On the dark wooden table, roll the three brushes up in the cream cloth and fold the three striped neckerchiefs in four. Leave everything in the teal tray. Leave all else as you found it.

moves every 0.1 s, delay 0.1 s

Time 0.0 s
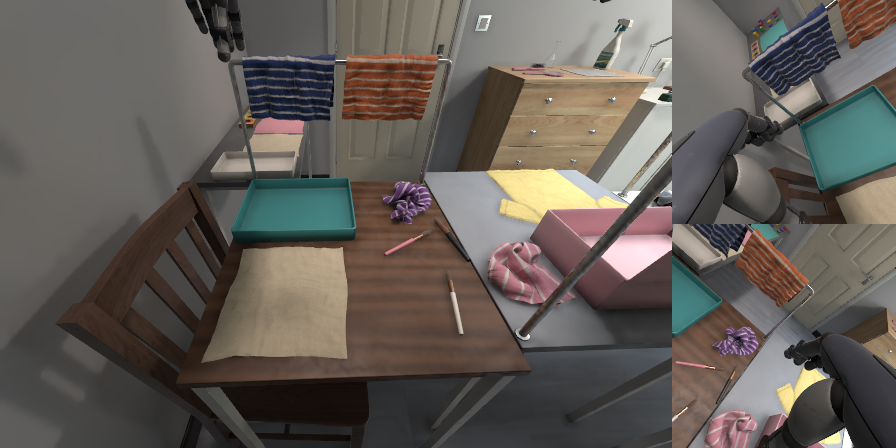C540 R581496337500600500484500599096t515488623i521606624m504606625r487607622l472604602e615509272 L462512361500600500516500401096t515512623i521394624m504394625r487393622l472396602e422509288 E491540

hold
R500498500 L500498500
R500492500e500492500 L500492500e500492500
R500483500e500483500 L500483499e499483500
R499476499e499477500 L500476499e500477500
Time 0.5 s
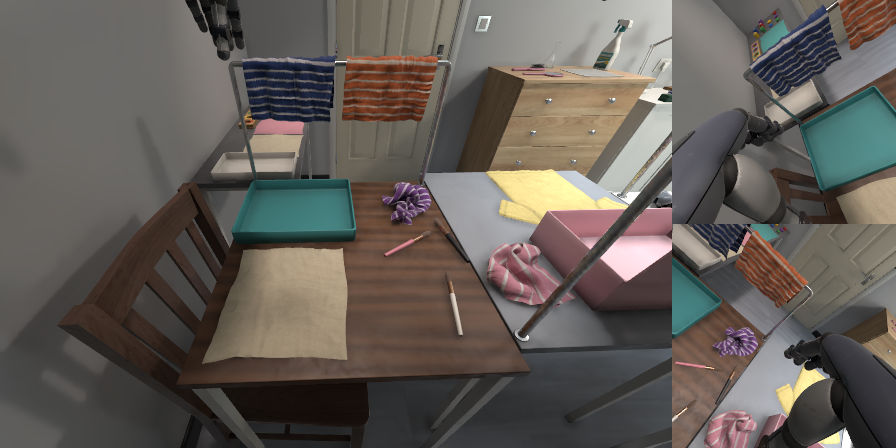C540 R581496337500600500484500599096t515488623i521606624m504606625r487607622l472604602e614510272 L462511361500600500516500401096t515512623i521394624m504394625r487393622l472396602e422510287 E491540

R499473499e497475501 L500473499e504475499
R500476500e498477500 L500476500e503477499
R500479500e499479500 L500479500e501479500
R500480500e501481500 L500481500e499481500
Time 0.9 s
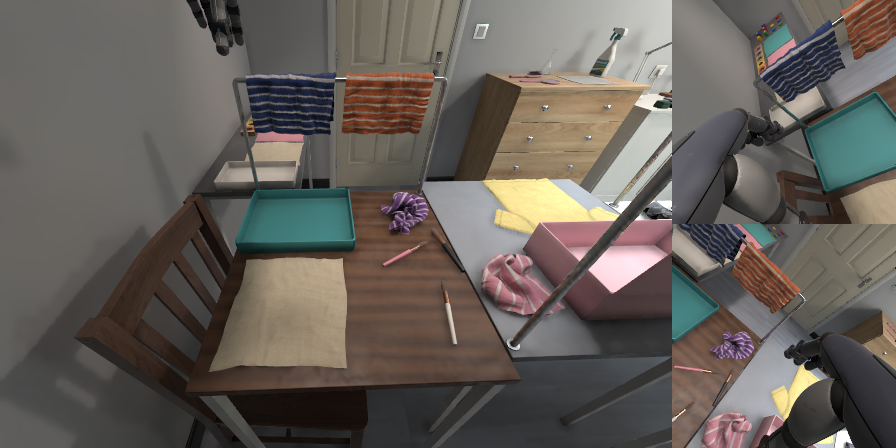C540 R581495337500600500484500599096t515488623i521606624m504606625r487607622l472604602e613509273 L462510361500600500516500401096t515512623i521394624m504394625r487393622l472396602e423509287 E491540

R500480500e501480500 L500480500e499481501
R500480500e501480500 L499479500e499480500
R500480500e501480500 L500480500e499479500
R500485500e504483499 L500485500e495482501
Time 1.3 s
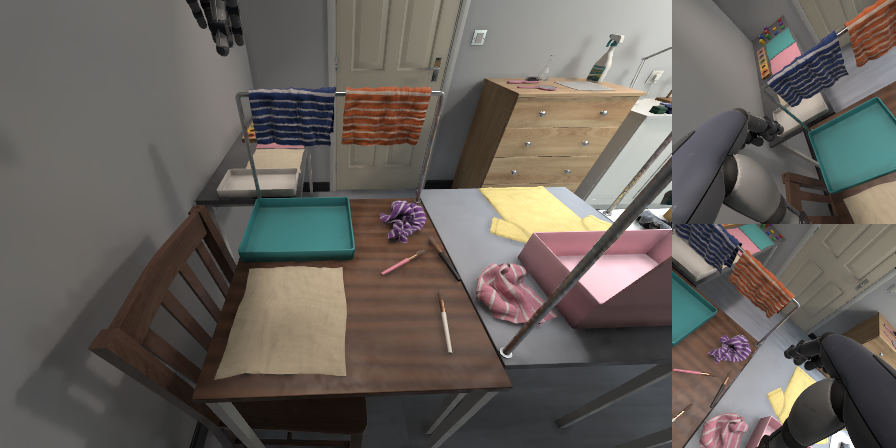C540 R581495337500600500484500599096t515488623i521606624m504606625r487607622l472604602e614509273 L462510361500600500516500401096t515512623i521394624m504394625r487393622l472396602e423510288 E491540

R500493500 L500493500
hold
R500500500
hold
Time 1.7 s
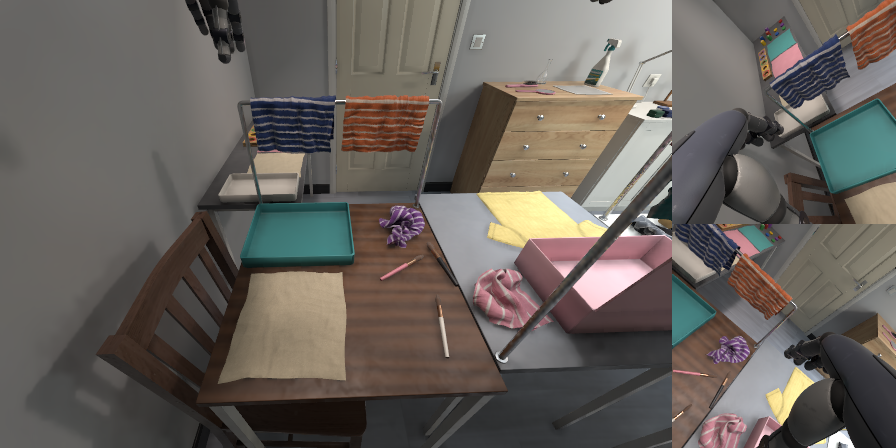C540 R581497337500600500484500599096t515488623i521606624m504606625r487607622l472604602e615509272 L462512361500600500516500401096t515512623i521394624m504394625r487393622l472396602e422510288 E491540

hold
hold
B500500493
B500500479
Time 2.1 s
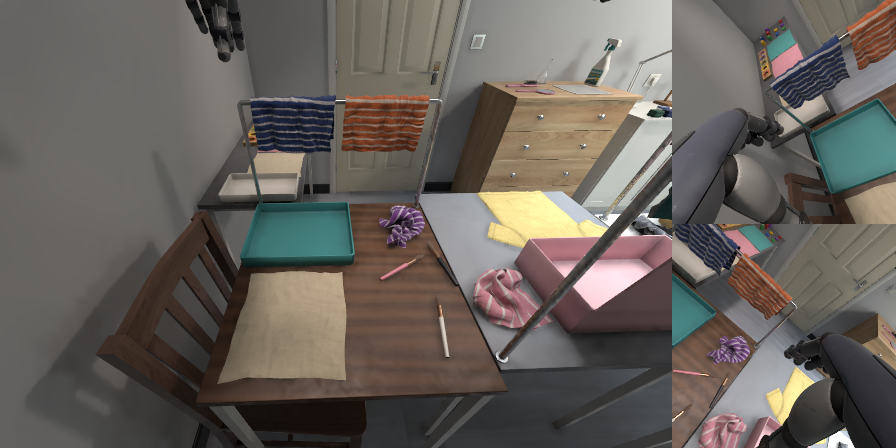C540 R581496337500600500484500599096t515488623i521606624m504606625r487607622l472604602e614509273 L462512361500600500516500401096t515512623i521394624m504394625r487393622l472396602e422509288 E491540

R501500500 B500500461
R504500499 L504499500 B500500446
B500500437
R503500498 L503499499 B500500433
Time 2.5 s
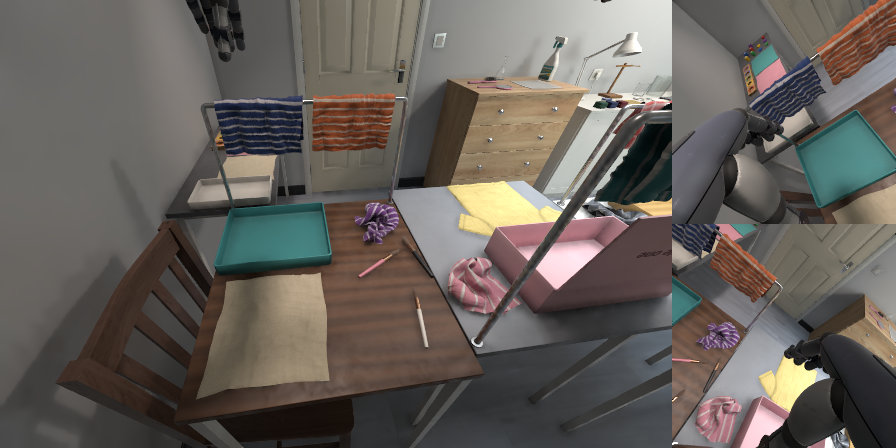C540 R581496337500600500484500599096t515488623i521606624m504606625r487607622l472604602e613509275 L462512361500600500516500401096t515512623i521394624m504394625r487393622l472396602e420509286 E491540

B500500435
B500500443
B500500455
B500500471
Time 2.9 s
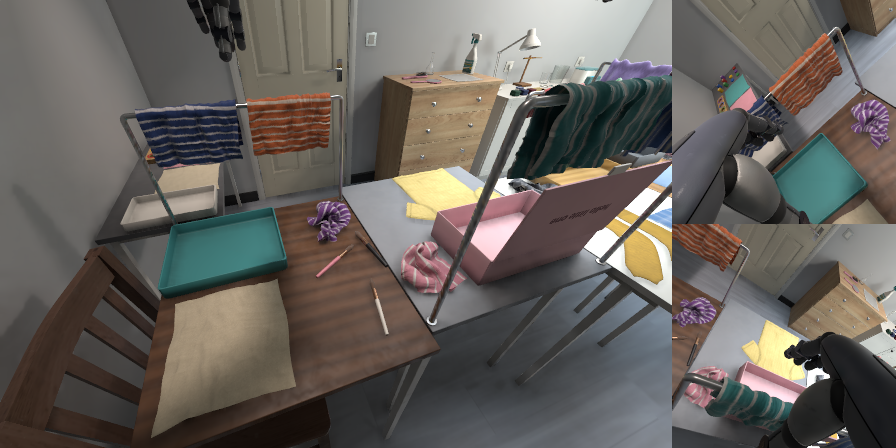C540 R581496337500600500484500599096t515488623i521606624m504606625r487607622l472604602e613509274 L462511361500600500516500401096t515512623i521394624m504394625r487393622l472396602e421509287 E491540

R498499501 L498500500 B500500488
R497499502 L496500500
R496500501
hold
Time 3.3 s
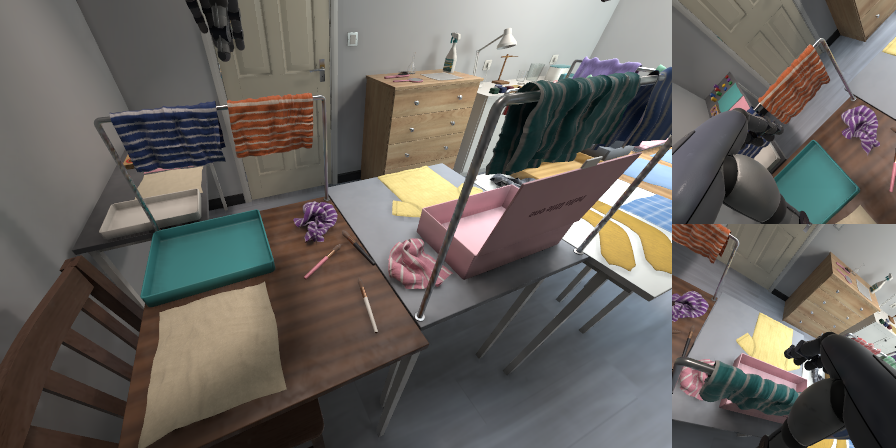C540 R581496337500600500484500599096t515488623i521606624m504606625r487607622l472604602e614509272 L462511361500600500516500401096t515512623i521394624m504394625r487393622l472396602e422509288 E491540

L501500499
hold
hold
hold
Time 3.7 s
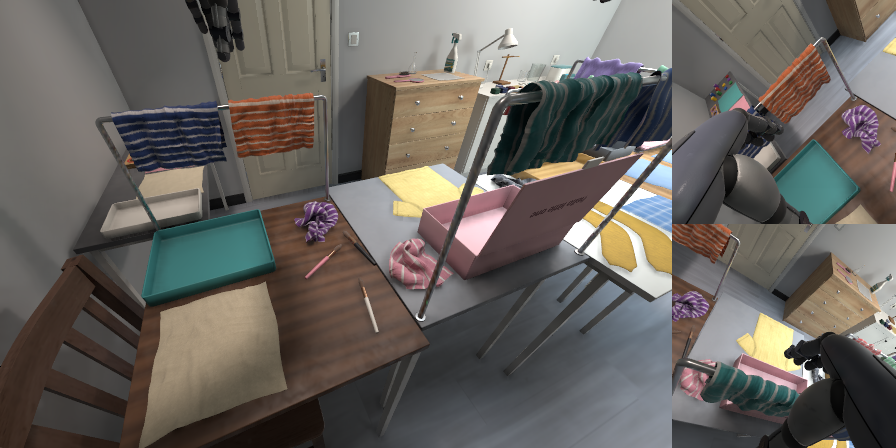C540 R581496337500600500484500599096t515488623i521606624m504606625r487607622l472604602e614509272 L462511361500600500516500401096t515512623i521394624m504394625r487393622l472396602e421509288 E491540

R499499500
hold
hold
L502500500500500499500
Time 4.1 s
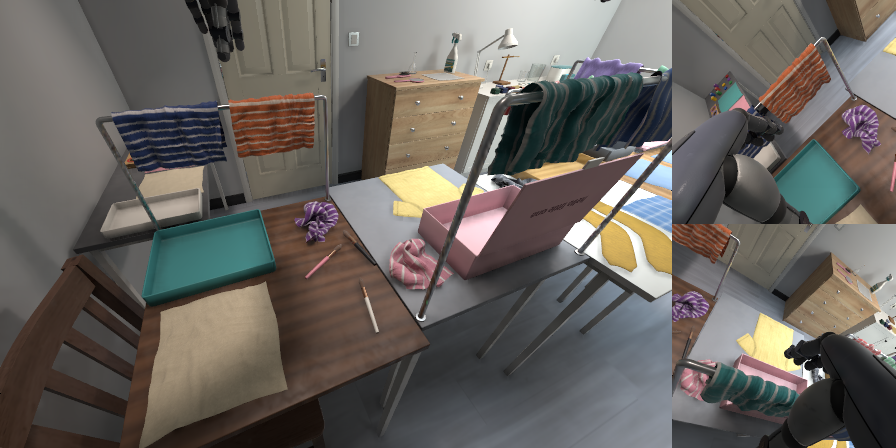C540 R581496337500600500484500599096t515488623i521606624m504606625r487607622l472604602e615509272 L462512361500600500516500401096t515512623i521394624m504394625r487393622l472396602e422509288 E491540

L504502501500501497500
L508504503500501495500
R499500500 L512506505500502491500e497504502
L518507506500502488500e496505501
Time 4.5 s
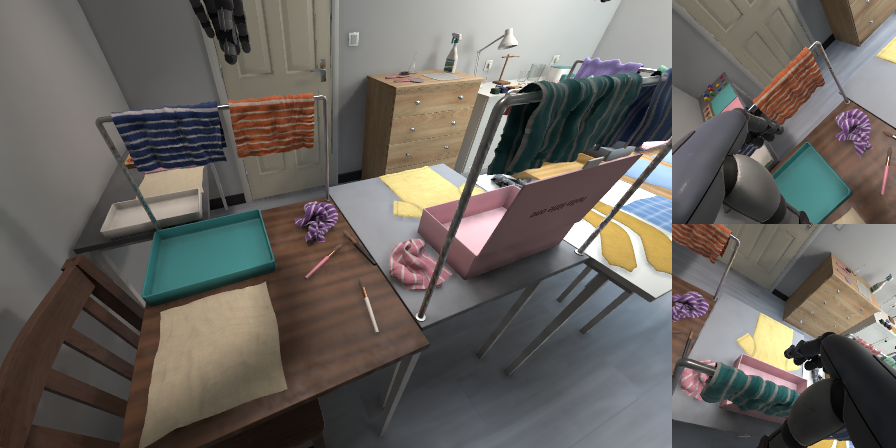C540 R581496337500600500484500599096t515488623i521606624m504606625r487607622l472604602e615509272 L465513362506600500515499401096t515512623i521394624m504394625r487393622l472396602e422510288 E491540

L522508506500502484500e494508503
L526508505500502481500e493510504
L529507504498502477500e492512505
L533506503496502473500e492513505
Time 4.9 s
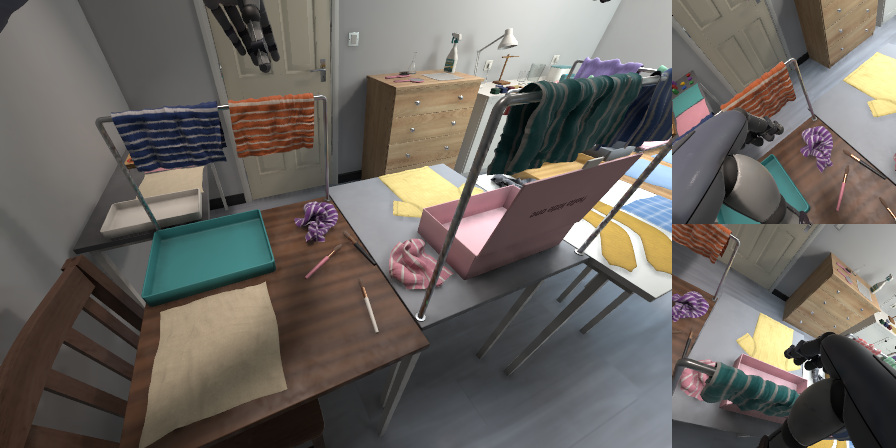C540 R581496337500600500484500599096t515488623i521606624m504606625r487607622l472604602e614509272 L476516364530595499511496401096t515512623i521394624m504394625r487393622l472396602e419513290 E491540

L536503502495502470500e492515506
L537499500492500466500e491517506
L536493497488499463500e490517505
L534488494485499461500e490518505
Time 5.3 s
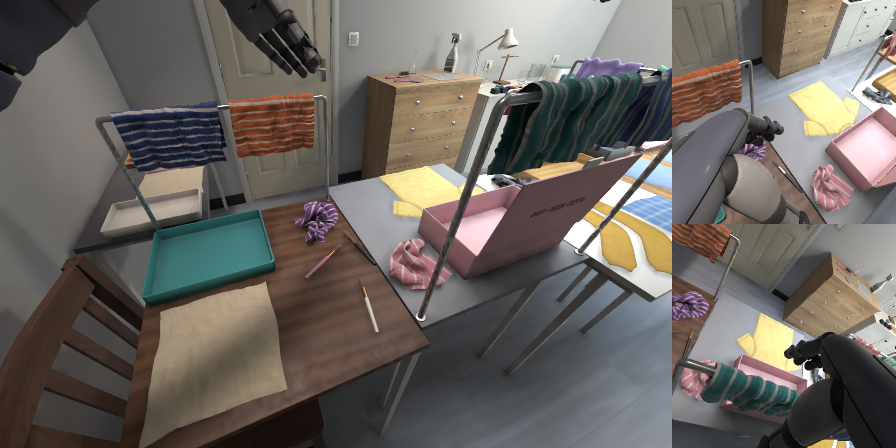C540 R581496337500600500484500599096t515488623i521606624m504606625r487607622l472604602e614509272 L493516365570571490504482402096t515512623i521394624m504394625r487393622l472396602e416520292 E491540

L529483493481499459500e490519505
L523479492476498459500e490519504
L517476492472498460500e491519504
L511475493469499460500e490516502
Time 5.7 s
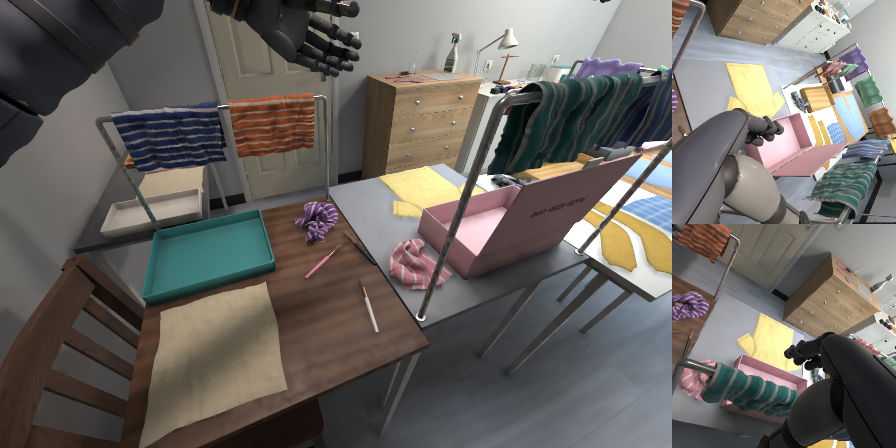C540 R581496337500600500484500599096t515488623i521606624m504606625r487607622l472604602e615509272 L506506361597514479487454412096t515512623i521394624m504394625r487393622l472396602e412527294 E491540

L504475497465500461500e491515501
L498475501462501461500e493518503
L493475505460502461500e493518502
L489476508458503461500e494516502
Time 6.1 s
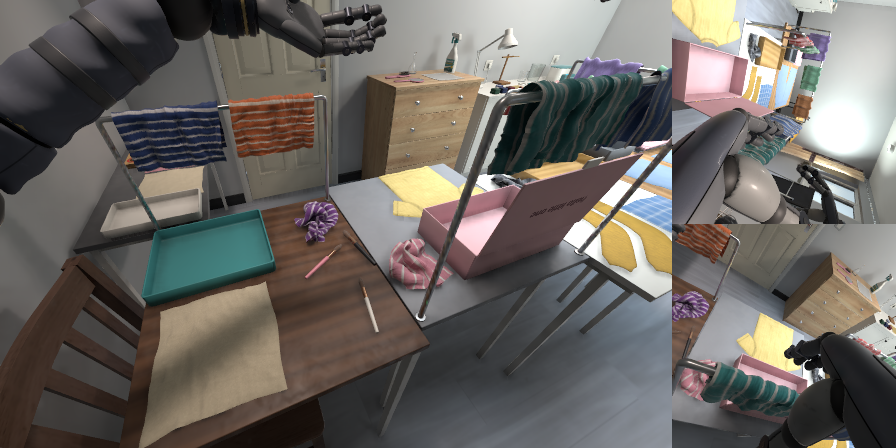C540 R581496337500600500484500599096t515488623i521606624m504606625r487607622l472604602e614509272 L507492361585449490452432444096t515512623i521394624m504394625r487393622l472396602e409534295 E491540

L487478510455504461500e495515502
L487481510453505461500e496512501
L487487510452507462500e497511501
L489496511451508464500
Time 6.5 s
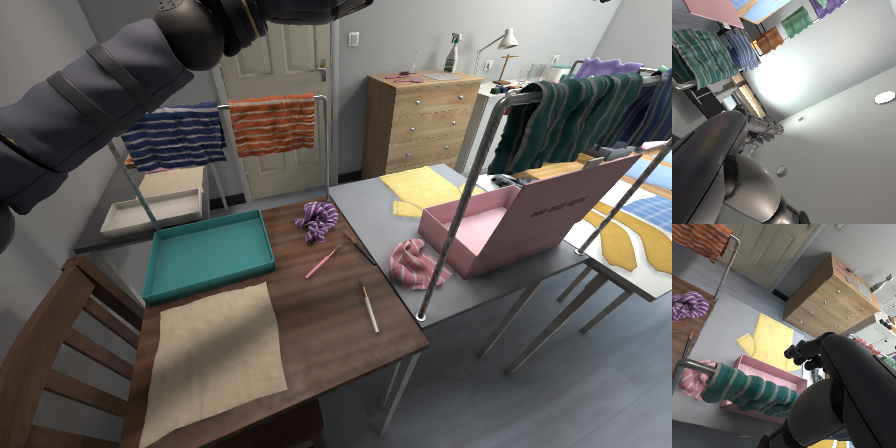C540 R581496337500600500484500599096t515488623i521606624m504606625r487607622l472604602e615509272 L500482367544417535414450491096t515512623i521394624m504394625r487393622l472396602e406540295 E491540

L492507510449509466500
L496521509447510468500
L500534507445509471500e498513501
L504548505445507474500e500514502
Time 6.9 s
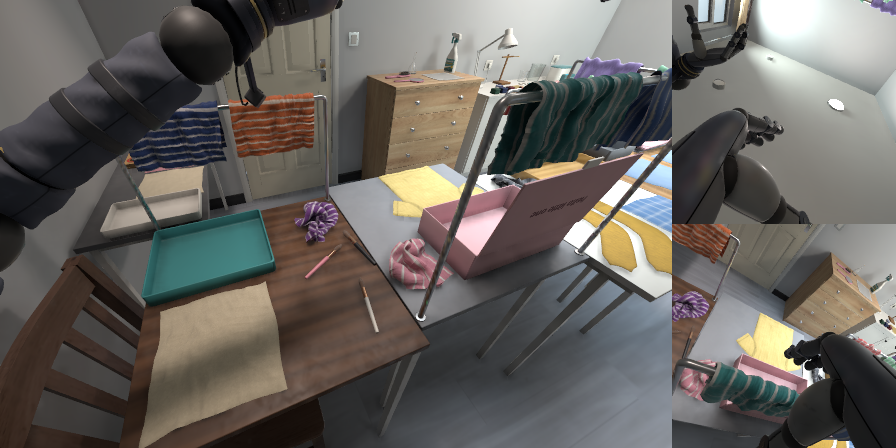C540 R581496337500600500484500599096t515488623i521606624m504606625r487607622l472604602e614509272 L496489373517452586403506523096t515512623i521394624m504394625r487393622l472396602e405545296 E491540

L505559503447504479500e502517503
L502566502450500484500e502521503
L500569500453497488500e502520502
L498569496457495491500e502519502
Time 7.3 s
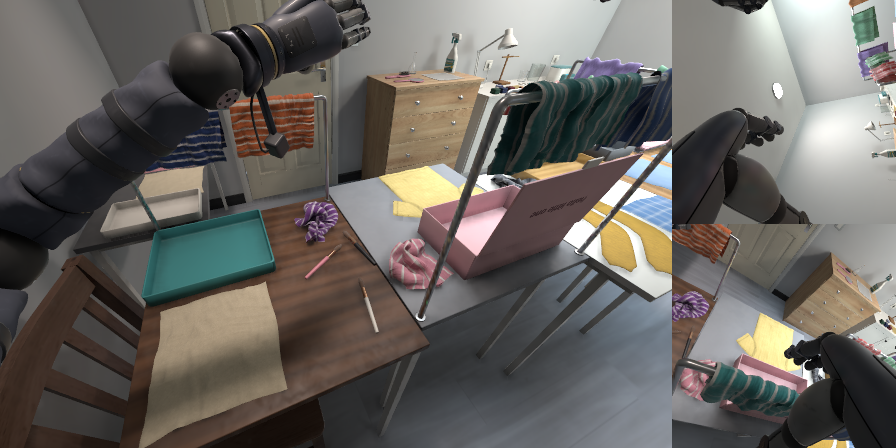C540 R581496337500600500484500599096t515488623i521606624m504606625r487607622l472604602e614509272 L497517375516521596412546505096t515512623i521394624m504394625r487393622l472396602e405553297 E491540

L496567491460494494500e504520502
L495562486463493496500e504520501
L495558481466492498500e505520501
L495553478468492499500e503517500
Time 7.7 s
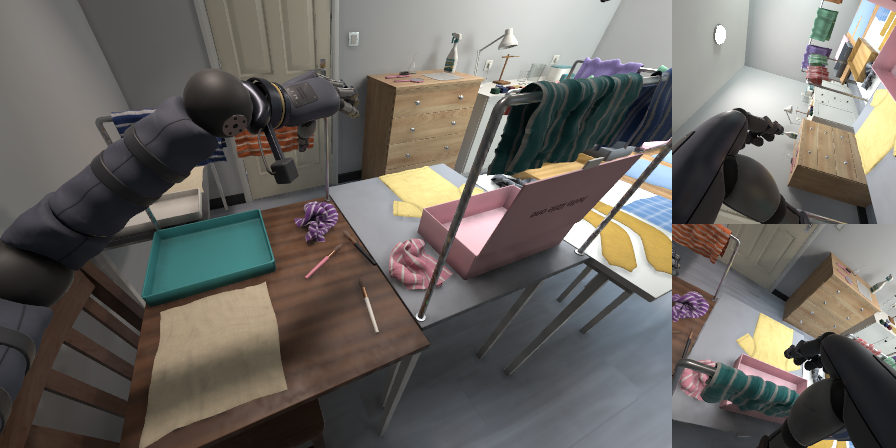C540 R581497337500600500484500599096t515488623i521606624m504606625r487607622l472604602e615510272 L496548369512570570417547468096t515512623i521394624m504394625r487393622l472396602e407562297 E491540

L495548476470493499500e504517500
L494541475473494500500e502514499
L493536474476494502500e503513499
L493531475479494502500e503513499
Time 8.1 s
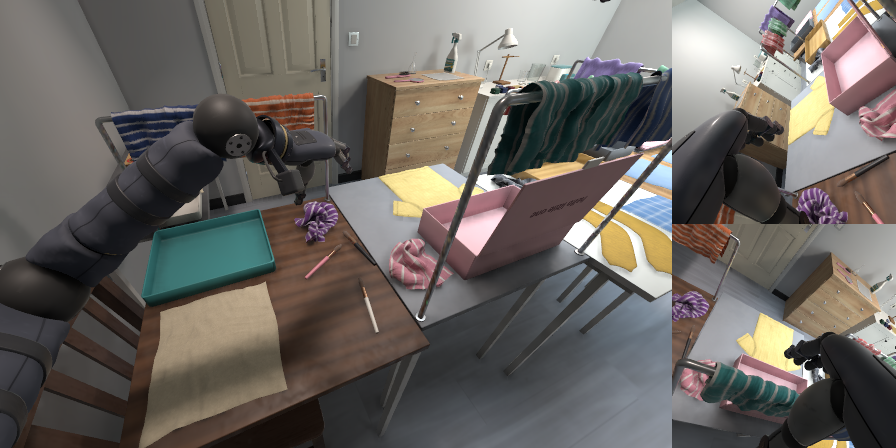C540 R581496337500600500484500599096t515488623i521606624m504606625r487607622l472604602e614509272 L493568357507593536422528444096t515512623i521394624m504394625r487393622l472396602e408569297 E491540

L494525477481495502500e503512499
L494521480484496503500e502509499
R500500500 L495517483487497503500e502508499
L496513486490498502500e501506499
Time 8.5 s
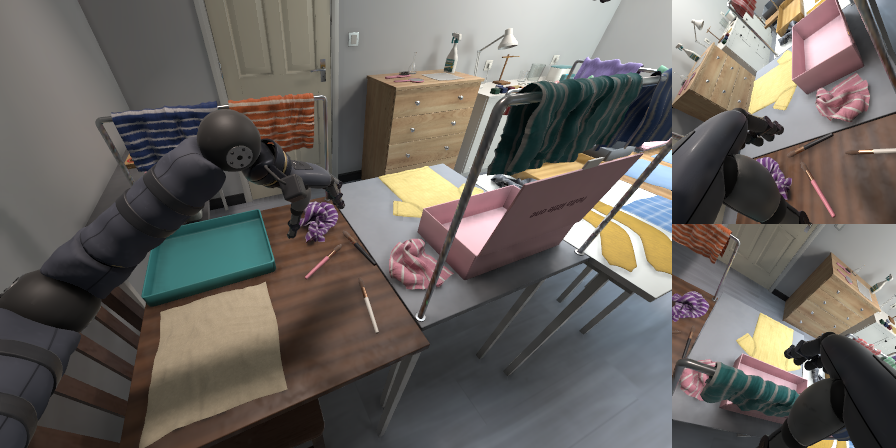C540 R581496337500600500484500599096t515488623i521606624m504606625r487607622l472604602e615509272 L490580347502599511426509433096t515512623i521394624m504394625r487393622l472396602e409574296 E491540

L497509488492498501500e502504500
L497506492494498501500e501502500
L499503496e501501500
Le501501500
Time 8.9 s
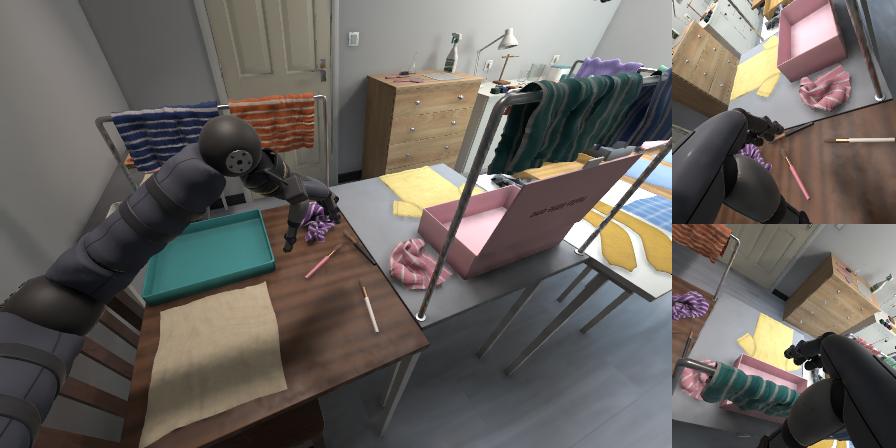C540 R581496337500600500484500599096t515488623i521606624m504606625r487607622l472604602e615509272 L489583342500600500428500431096t515512623i521394624m504394625r487393622l472396602e409576296 E491540

hold
hold
L506509500500504500500t500499500r500503500l500502501
L512519500500507500500t500490503i500505502m500503501r500506500l500504502
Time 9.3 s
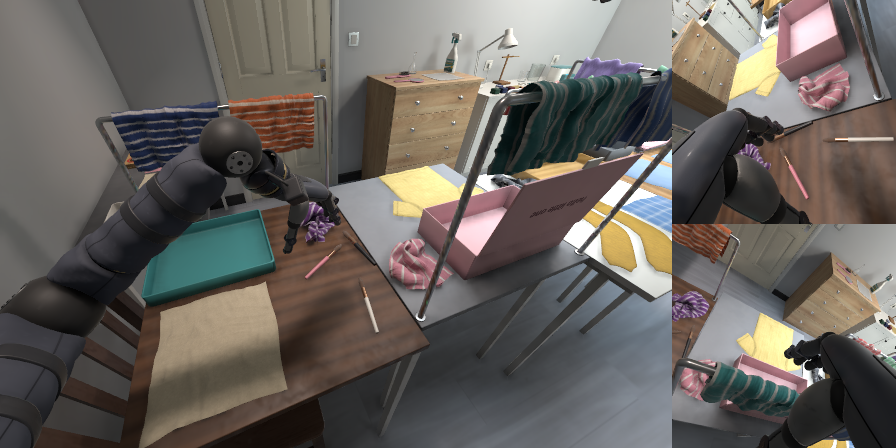C540 R581496337500600500484500599096t515488623i521606624m504606625r487607622l472604602e615509272 L489584342500600500428501431096t515512623i521394624m504394625r487393622l472396602e409577296 E491540

L514524500500507501500t500497501i500503501m500503500r500503500l500502501
L514523501500507500500t500493501i500504501m500509500r500505500l500504502
L514523500500508500500t500497500i500505500m500504500r500505500l500504502
L514523500500508500500m500504500l500505503
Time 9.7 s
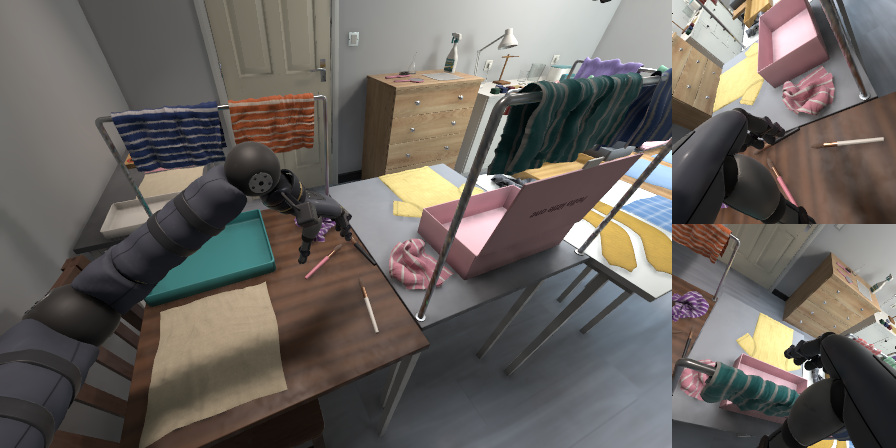C540 R581496337500600500484500599096t515488623i521606624m504606625r487607622l472604602e615509272 L495593342500600500420500440090t515505625i521399626m504400625r488399622l472400605e412581296 E491540

L514523500500508500500t500497500i500504500m500504500r500505500l500505502
L514523500500507500500i500504500m500508500r500505500l501506503
L515523500500507500500t500497500i500505500m500504500r500505500l501501501
L514523500500508500500t500494500i500508500m500505500r500505500l500506502
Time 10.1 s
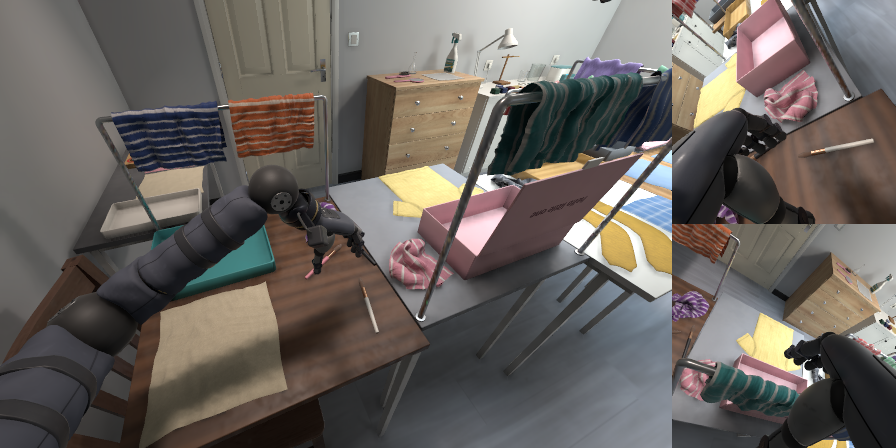C540 R581496337500600500484500599096t515488623i521606624m504606625r487607622l472604602e615509272 L501604342500600500414499449080t515501625i521405626m504406626r488406622l472407608e416586296 E491540

L514522500501508499500t500492500i500504500m500505500r500505500l500504501
L514523500501507499500t500491500i500504500m500509500r500505500l500506501
L514523500500507500500t500493500i500504500m500505500r500505500l500501499
L514523500500508500500i500508500m500505500r500505500l499500499
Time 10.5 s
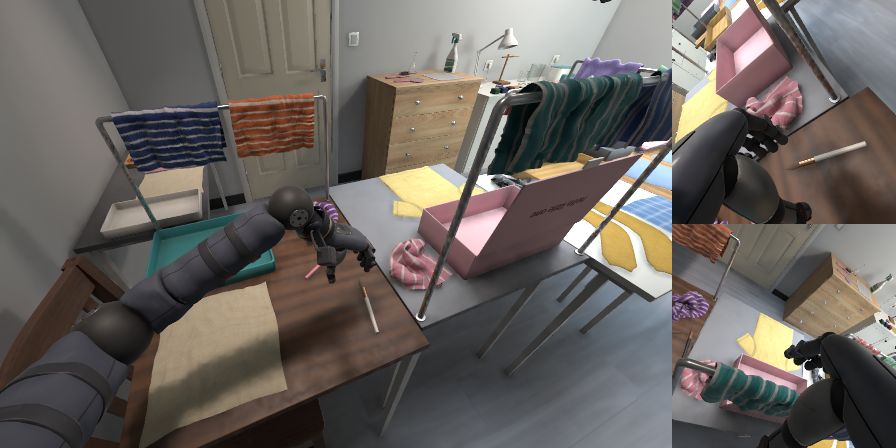C540 R581496337500600500484500599096t515488623i521606624m504606625r487607622l472604602e615509272 L508614343500600500409500459065t515492625i521411626m504414626r488412622l473416610e421591295 E491540

L514523500500508500500t500499500i500504500m500505500r500505500l499498499
L515522500500507500500t500495500i500507500m500505500r500505500l499501498
L514523500500507500500t500492500m500505500r500505500l499503498
L514523500500508500500t500491500i500508500m500505500r500505500l499498499
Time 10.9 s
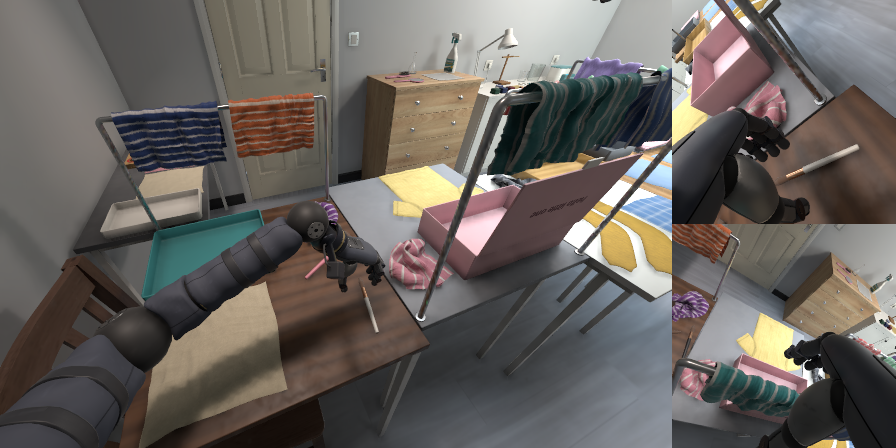C540 R581496337500600500484500599096t515488623i521606624m504606625r487607622l472604602e615509272 L514624342500600500405500470054t515488625i521419626m504419626r488418622l473419611e426594295 E491540

L514523500500508500500t500497500m500506500r500505500l499490499
L514521500500507499500t500496500i500506500m500506500r500505500l500490499
L508513500t500493498i500504499m500502499r500505500l501498499
L502504500501501500500t501480495i500510498m500505498l501500500
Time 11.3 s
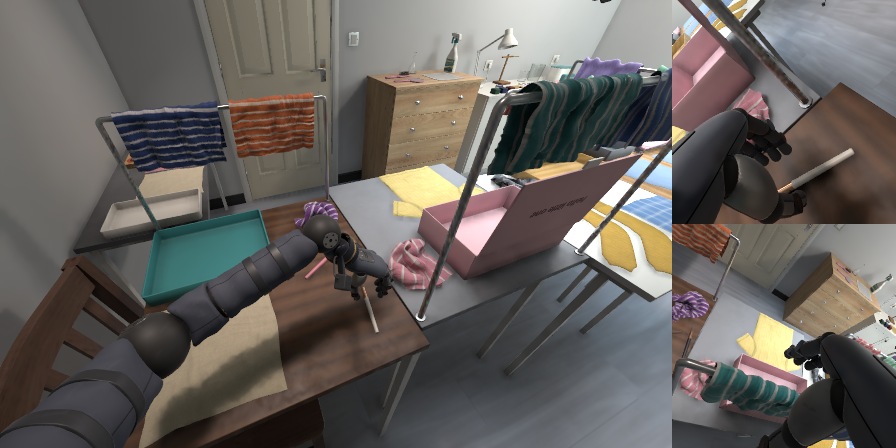C540 R581496337500600500484500599096t515488623i521606624m504606625r487607622l472604602e615509272 L520633342500600499402500481040t515481625i521427626m504426626r488424622l472410609e432598294 E491540

Lt500499500i500501500m500501500l500513500
Li500498501l499512500
Ll499509499
Ll500502499
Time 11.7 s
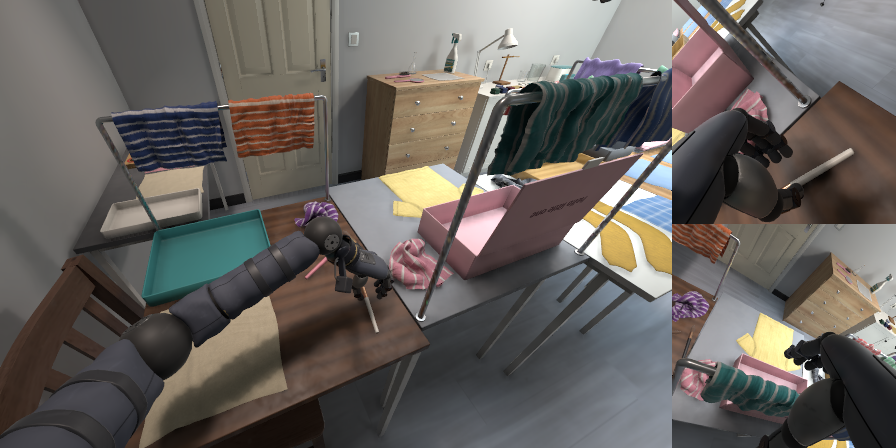C540 R581496337500600500484500599096t515488623i521606624m504606625r487607622l472604602e615509272 L520633343500600500402500481033t515476624i521429625m504427625r488427622l472424610e433598294 E491540

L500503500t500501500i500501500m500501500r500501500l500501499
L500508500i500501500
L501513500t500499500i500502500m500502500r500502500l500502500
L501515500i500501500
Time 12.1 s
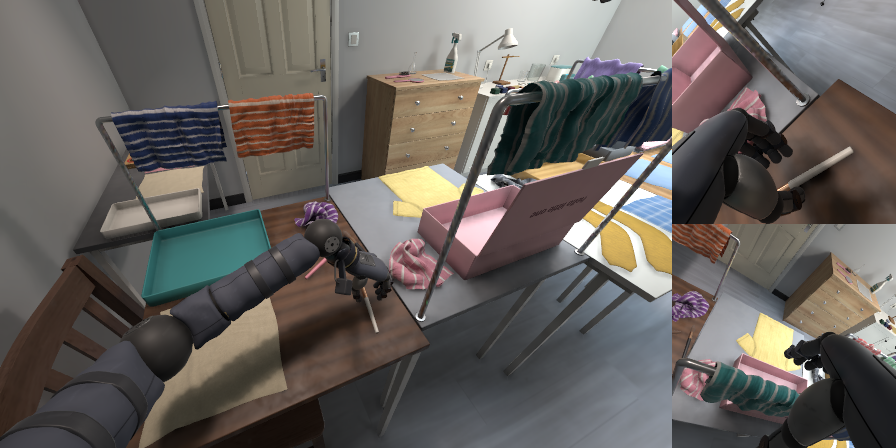C540 R581496337500600500484500599096t515488623i521606624m504606625r487607622l472604602e615509272 L520636343500600500402500481035t515478625i521429626m504428625r488428622l472426609e433599294 E491540

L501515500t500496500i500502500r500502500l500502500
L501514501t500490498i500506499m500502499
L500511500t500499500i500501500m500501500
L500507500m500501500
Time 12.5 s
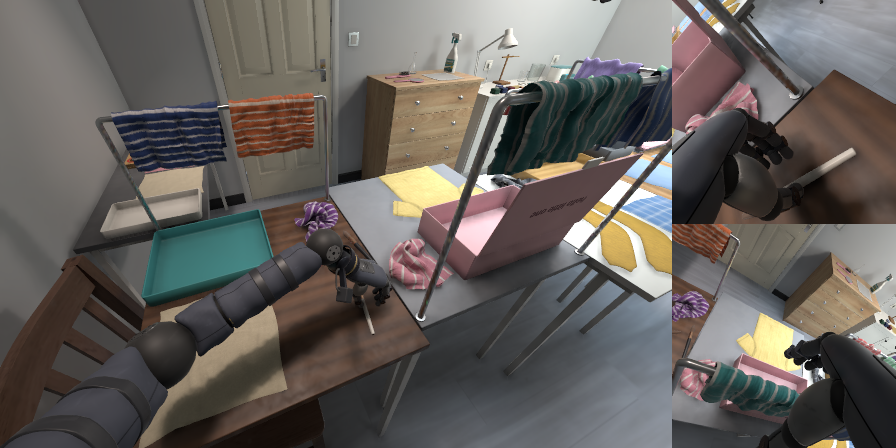C540 R581496337500600500484500599096t515488623i521606624m504606625r487607622l472604602e615509272 L520642343500600500402500481025t515472624i521433625m504430625r488430622l472428609e434601293 E491540

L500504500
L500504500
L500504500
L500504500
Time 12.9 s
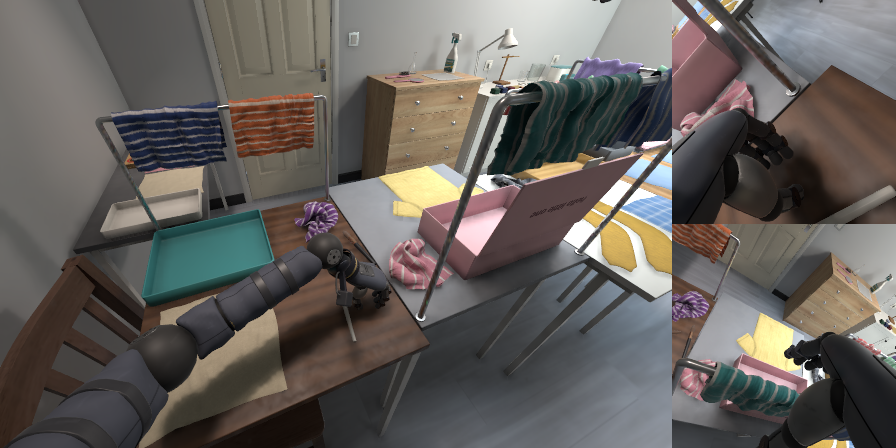C540 R581496337500600500484500599096t515488623i521606624m504606625r487607622l472604602e615509272 L520644343500600500402500481029t515475625i521431626m504430625r488430622l472428609e435602292 E491540

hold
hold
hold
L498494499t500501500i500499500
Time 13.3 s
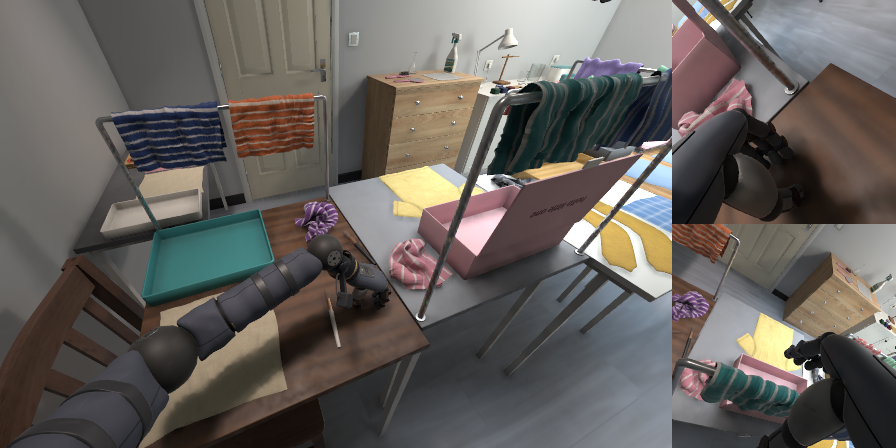C540 R581496337500600500484500599096t515488623i521606624m504606625r487607622l472604602e615509272 L520645343500600500402500481030t515475625i521431626m504430625r488430622l472428609e435602292 E491540

L496488499m500499500r500499500l500499500
L495485499i500499500
L495485498
L487488495
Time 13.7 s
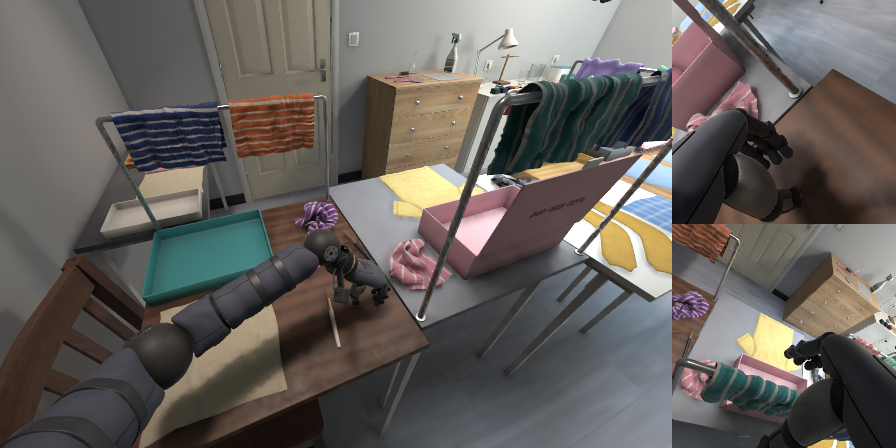C540 R581496337500600500484500599096t515488623i521606624m504606625r487607622l472604602e615509272 L519640343500600500402500481031t515476625i521430626m504430625r488429622l472427609e433601292 E491540

L479491491e477498497
L476492490
L475493490
L476498490
